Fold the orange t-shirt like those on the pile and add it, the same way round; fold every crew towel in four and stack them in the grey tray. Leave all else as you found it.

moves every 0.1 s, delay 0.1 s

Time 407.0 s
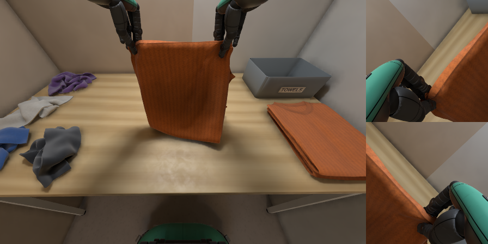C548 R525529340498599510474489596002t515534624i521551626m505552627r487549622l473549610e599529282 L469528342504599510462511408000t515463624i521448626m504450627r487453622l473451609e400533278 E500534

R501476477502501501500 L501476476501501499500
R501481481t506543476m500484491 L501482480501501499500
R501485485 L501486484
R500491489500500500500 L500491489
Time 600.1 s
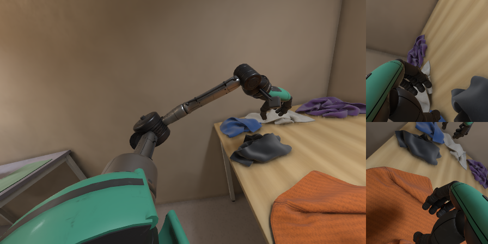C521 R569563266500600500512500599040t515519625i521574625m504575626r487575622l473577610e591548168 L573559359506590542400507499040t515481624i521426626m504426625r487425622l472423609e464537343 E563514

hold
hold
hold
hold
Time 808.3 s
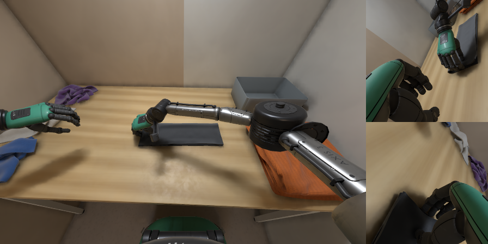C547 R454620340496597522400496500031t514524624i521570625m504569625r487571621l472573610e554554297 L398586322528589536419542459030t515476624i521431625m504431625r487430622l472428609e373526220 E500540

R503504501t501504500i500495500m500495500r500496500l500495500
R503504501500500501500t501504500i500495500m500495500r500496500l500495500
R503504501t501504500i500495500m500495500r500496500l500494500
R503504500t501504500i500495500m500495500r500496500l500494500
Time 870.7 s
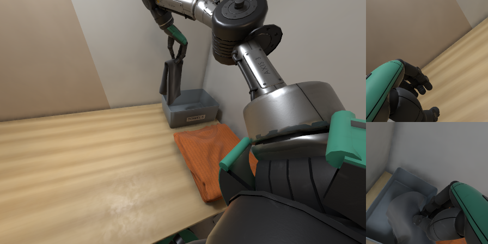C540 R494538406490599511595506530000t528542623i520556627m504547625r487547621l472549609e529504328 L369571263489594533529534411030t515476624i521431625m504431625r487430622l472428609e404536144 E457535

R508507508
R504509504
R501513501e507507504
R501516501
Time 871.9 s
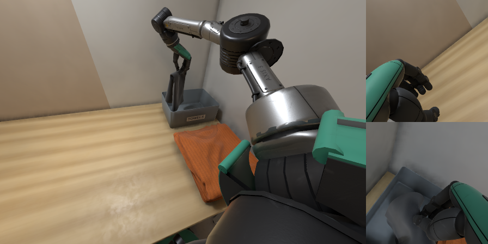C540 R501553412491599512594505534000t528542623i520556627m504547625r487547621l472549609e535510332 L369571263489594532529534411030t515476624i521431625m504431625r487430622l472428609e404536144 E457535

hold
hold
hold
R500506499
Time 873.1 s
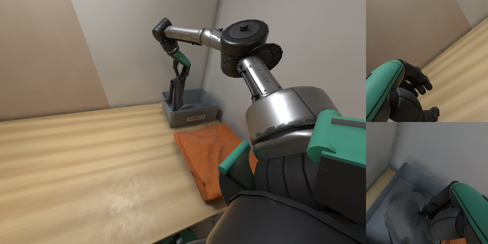C540 R501561412491599512594505533000t528542623i520556627m504547625r487547621l472549609e537512333 L369571263489594533529534411030t515476624i521431625m504431625r487430622l472428609e404536144 E457535

hold
hold
hold
hold
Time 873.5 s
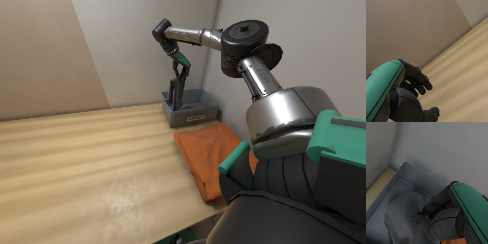C540 R501561412491599511594505534000t528542623i520556627m504547625r487547621l472549609e537513333 L369571263489594533529534411030t515476624i521431625m504431625r487430622l472428609e404536144 E457535

hold
R500499500
hold
R500499500
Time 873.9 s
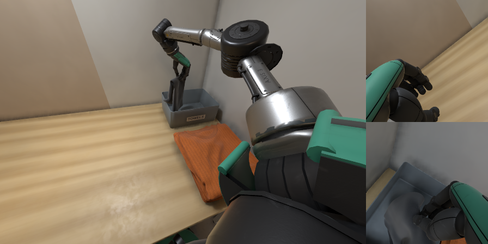C540 R501561412491599512594505533000t528542623i520556627m504547625r487547621l472549609e537512333 L369571263489594532529534411030t515476624i521431625m504431625r487430622l472428609e404536144 E457535

hold
hold
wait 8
R503499501
R506499502500499501500
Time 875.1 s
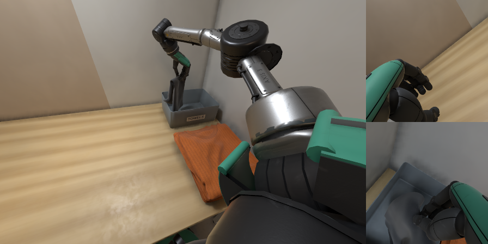C540 R501561412491599511594505533000t528542623i520556627m504547625r487547621l472549609e537513333 L369571263489594533529534411030t515476624i521431625m504431625r487430622l472428609e404536144 E457535

R510499504500498501500
R514499505499497501500
R516498507499496501500e516505501
R517498507500496501500
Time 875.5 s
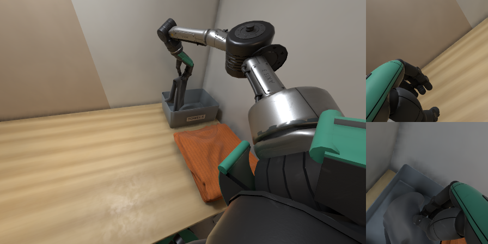C540 R505561414489599510593506536000t528542623i520556627m504547625r487547621l472549609e540512333 L369571263489594533529534411030t515476624i521431625m504431625r487430622l472428609e404536144 E457535

R515499506500496501500
R512500505500495501500
R507500503500495501500
R503502501500496501500
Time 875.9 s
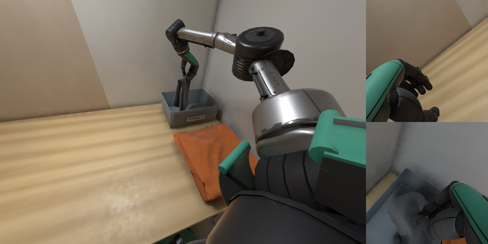C540 R510561417487599509590508542000t528542623i520556627m504547625r487547621l472549609e546514334 L369572263489594532529534411030t515476624i521431625m504431625r487430622l472428609e403536144 E457535

R501506500499496501500
R500511500499496501500
R500515500499497501500
R500515500500497501500
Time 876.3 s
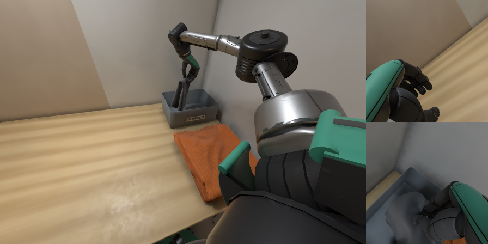C540 R511564417485599508588509547000t529542623i520556627m504546625r487547621l472549609e549515334 L369572263489594533529534411030t515476624i521431625m504431625r487430622l472428609e404536144 E457535

R501511500
R501507500500498501500
hold
R500501499
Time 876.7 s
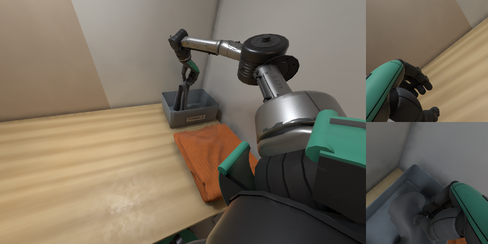C540 R511569417484598507586511550000t529542623i520556627m504546625r487547621l472549609e551517334 L369572263489594533529534411030t515476624i521431625m504431625r487430622l472428609e404536144 E457535

hold
hold
R500499500
hold
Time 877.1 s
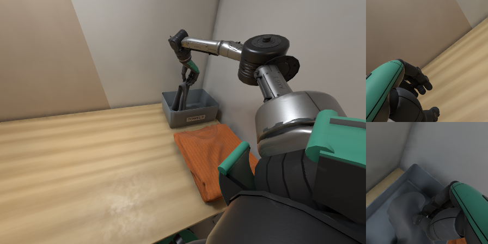C540 R511569417484598507586511550000t529542623i520556627m504546624r487547621l472549609e551517334 L369572263489594532529534411030t515476624i521431625m504431625r487430622l472428609e404536144 E457535

hold
hold
hold
hold
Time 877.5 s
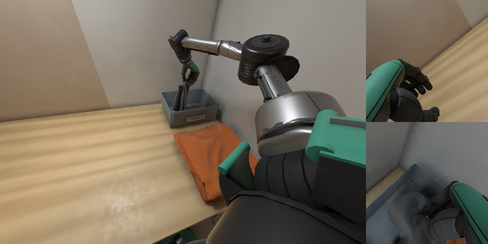C540 R511569417484598507586511550000t529542623i520556627m504546624r487547621l472549609e551517334 L369572263489594532529534411030t515476624i521431625m504431625r487430622l472428609e404536144 E457535

hold
hold
hold
hold
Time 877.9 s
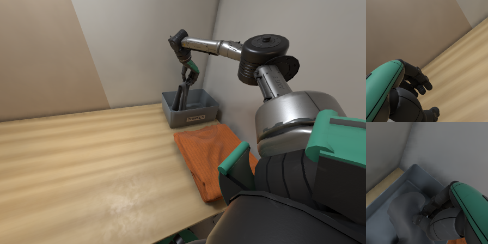C540 R511569417484598507586511550000t529542623i520556627m504546624r487547621l472549609e551517334 L369572263489594533529534411030t515476624i521431625m504431625r487430622l472428609e404536144 E457535

hold
hold
hold
hold
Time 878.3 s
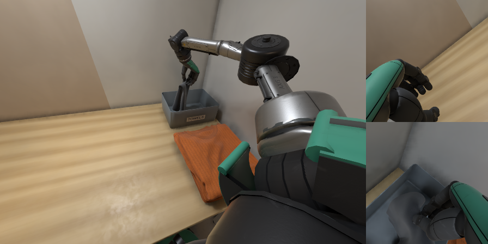C540 R511569417484598507586511550000t529542623i520556627m504546624r487547621l472549609e551517334 L369572263489594533529534411030t515476624i521431625m504431625r487430622l472428609e404536144 E457535

hold
hold
hold
hold
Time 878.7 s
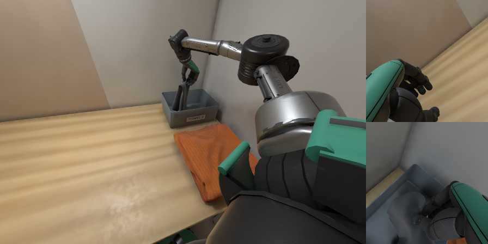C540 R511569417484598507586511550000t529542623i520556627m504546624r487547621l472549609e551517334 L369572263489594533529534411030t515476624i521431625m504431625r487430622l472428609e404536144 E457535

hold
hold
hold
hold
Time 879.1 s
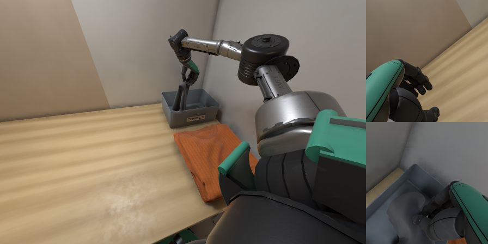C540 R511569417484598507586511550000t529542623i520556627m504546624r487547621l472549609e551517334 L369572263489594533529534411030t515476624i521431625m504431625r487430622l472428609e404536144 E457535

hold
hold
hold
hold
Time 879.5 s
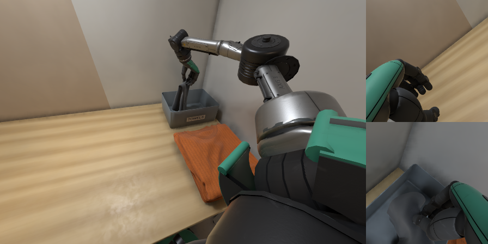C540 R511569417484598507586511550000t529542623i520556627m504546624r487547621l472549609e551517334 L369572263489594533529534411030t515476624i521431625m504431625r487430622l472428609e404536144 E457535

hold
hold
hold
hold
hold
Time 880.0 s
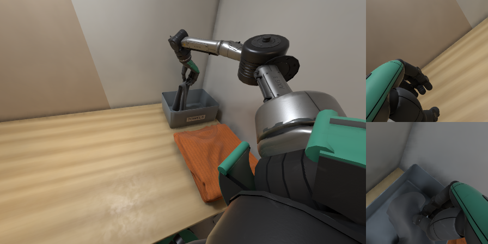C540 R511569417484598507586511550000t529542623i520556627m504546624r487547621l472549609e551517334 L369572263489594533529534411030t515476624i521431625m504431625r487430622l472428609e404536144 E457535

R498499499
R496499498
R494500498
R493500497
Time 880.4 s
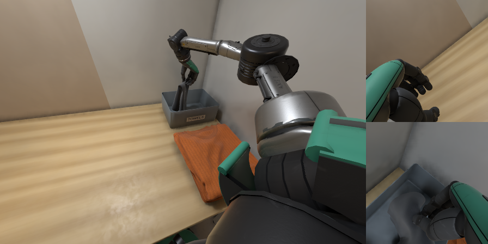C540 R510569416484598507586511550000t529542623i520556627m504546624r487547621l472549609e551517334 L369572263489594532529534411030t515476624i521431625m504431625r487430622l472428609e404536144 E457535

R491500496
R490500496
R489500496
R488500495
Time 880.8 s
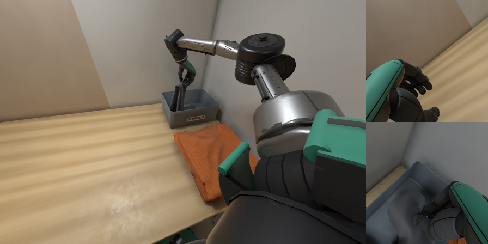C540 R506569415484598507586511550000t529542623i520556627m504546624r487547621l472549609e549517334 L369572263489594532529534411030t515476624i521431625m504431625r487430622l472428609e404536144 E457535

R487501495
R488502495
R490503496
R492504497
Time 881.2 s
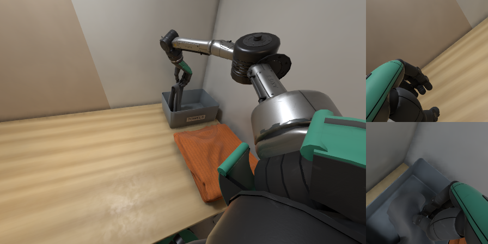C540 R501570413484598507586511550000t529542623i520556627m504546624r487547621l472549609e546517334 L369572263489594532529534411030t515476624i521431625m504431625r487430622l472428609e404536144 E457535

R494505498
R497510498
R499515499
R501516500500501500500
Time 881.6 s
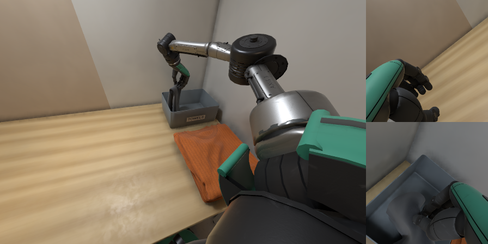C540 R499573412484598507586511550000t529542623i520556627m504546624r487547621l472549609e545518335 L369572263489594533529534411030t515476624i521431625m504431625r487430622l472428609e404536144 E457535

R503515501
R506513502499501501500
R510512503499501501500
R513511504499501501500
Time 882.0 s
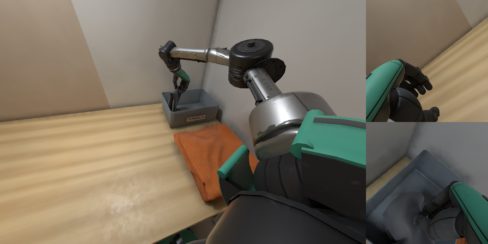C540 R500579413483598506586512549000t529542623i520556627m504546624r487547621l472549609e545520335 L369572263489594533529534411030t515476624i521431625m504431625r487430622l472428609e404536144 E457535

R514510505500501501500
R514510505500501502500
R513511504499502502500
R512511504
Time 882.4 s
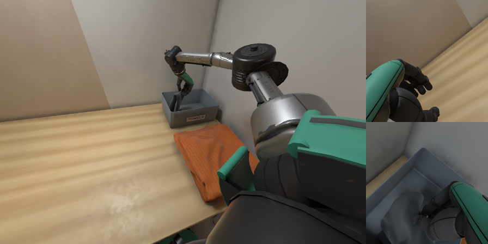C540 R505583414482598506587513548000t529542623i520556627m504546624r487547621l472549609e548522336 L369572263489594533529534411030t515476624i521431625m504431625r487430622l472428609e404536144 E457535

R512511504
R512511504500501500500e506509501
R512511504500502501500
R512511504
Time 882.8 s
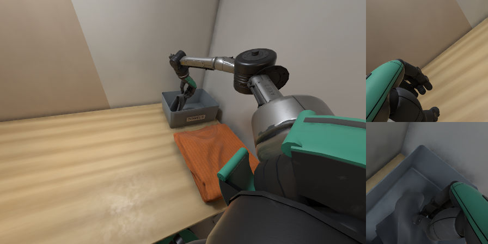C540 R510588416481598505588515546000t529542623i520556627m504546624r487547621l472549609e551524336 L369571263489594533529534411030t515476624i521431625m504431625r487430622l472428609e404536144 E457535

R511510504500501501500
R512511504
R512511504500501501500
R512510504500502501500
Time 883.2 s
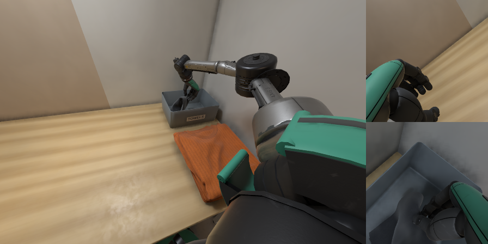C540 R515592418480598505588516544000t529542623i520556627m504546624r487547621l472549609e553527336 L369571263489594533529534411030t515476624i521431625m504431625r487430622l472428609e404536144 E457535

R512511504
R512511504499501501500
R511511504499501501500
R511510504499502501500
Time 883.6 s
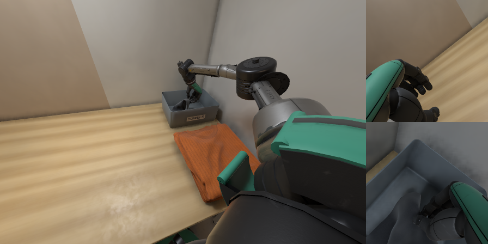C540 R520598420478597505589518542000t529542623i520556627m504546624r487547621l472549609e554529336 L369571263489594533529534411030t515476624i521431625m504431625r487430622l472428609e404536144 E457535

R511510503499502501500
R510509503
R509509503499501500500
R508508502499502500500
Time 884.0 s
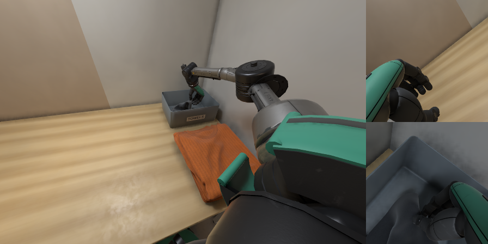C540 R524602421477597504589519540000t529542623i520556627m504546624r487547621l472549609e554531336 L369571263489594533529534411030t515476624i521431625m504431625r487430622l472428609e404536144 E457535

R507506502
R506505502500501501500
R506504502
R505504501
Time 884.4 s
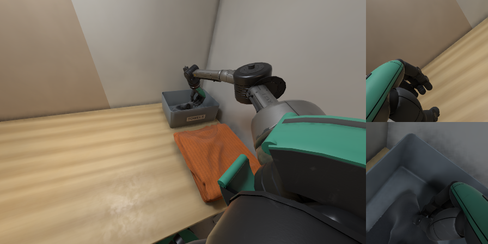C540 R527604422477597504590520539000t529542623i520556627m504546624r487547621l472549609e554533336 L369571263489594533529534411030t515476624i521431625m504431625r487430622l472428609e404536144 E457535

R503503501
R502502501
R501501500500501500500
hold
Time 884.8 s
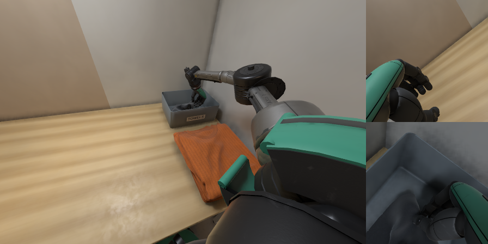C540 R528606422476597504590520538000t529542623i520556627m504546624r487547621l472549609e554534336 L369571263489594533529534411030t515476624i521431625m504431625r487430622l472428609e404536144 E457535

hold
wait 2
R502501501
R504502501
R506506502499500500500
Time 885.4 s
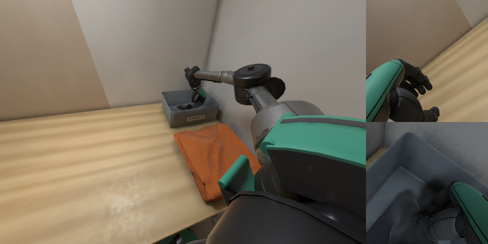C540 R528606422477597504590520538000t529542623i520556627m504546624r487547621l472549609e554534336 L369571263489594533529534411030t515476624i521431625m504431625r487430622l472428609e404536144 E457535

R508508503
R510510504499501500500
R510511504
R510511504499501500500
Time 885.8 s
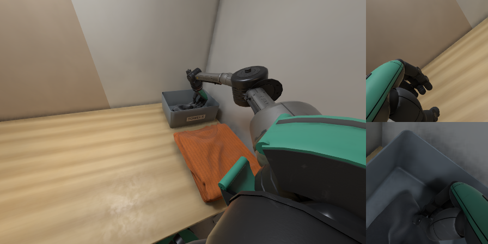C540 R531609423477597503590521537000t529542623i520556627m504546624r487547621l472549609e553536336 L369571263489594533529534411030t515476624i521431625m504431625r487430622l472428609e404536144 E457535

R509511503
R509511503499501499500
R509511503
R506509502
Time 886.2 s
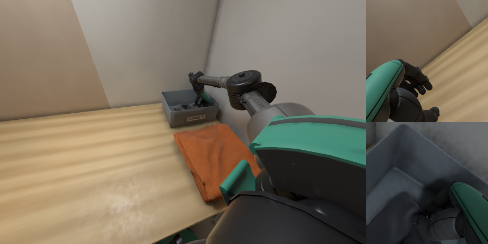C540 R535614425477597502591521536000t528542623i520556627m504546624r487547621l472549609e550539337 L369571263489594533529534411030t515476624i521431625m504431625r487430622l472428609e404536144 E457535

R504505502
R502503500
hold
hold
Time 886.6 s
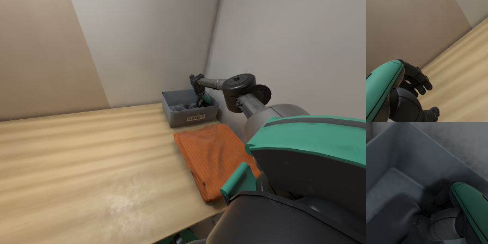C540 R537617426477597501591521535000t528542623i520556627m504546624r487547621l472549609e549541337 L369571263489594533529534411030t515476624i521431625m504431625r487430622l472428609e404536144 E457535

R500499501499500500500
hold
hold
hold
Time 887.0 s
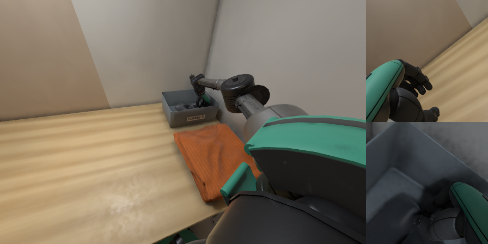C540 R537617426477597501591521535000t528542623i520556627m504546624r487547621l472549609e548542337 L369571263489594533529534411030t515476624i521431625m504431625r487430622l472428609e404536144 E457535

Rt494537478
Rt492526487i499480491m500498497r500505501l499505501
R501499500t488502498i501501499m499513501r499515501l499511501
Rt485484501i498514499m500520501r500518501l499518501
Rt482482502i496515499m500518501r500517500l500514500
